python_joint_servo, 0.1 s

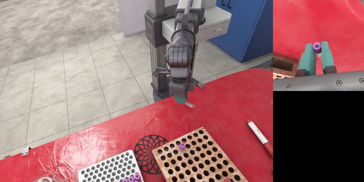R joints 37 46 46 6 -87 -80, 463 -285 59, 11 5 -99, -68 73 -4, 15. Torso joints 511. Camera 817 -530 561, -67 14 -72, 34 93 -13
arm.servo_j([0.644, 0.046, 0.046, 0.108, -1.515, -1.402])
arm.gripper.move(0.015)
torso.move(0.511)

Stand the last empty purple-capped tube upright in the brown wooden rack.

arm.servo_j([0.603, 0.052, 0.052, -0.065, -1.529, -1.396])
arm.gripper.move(0.000)
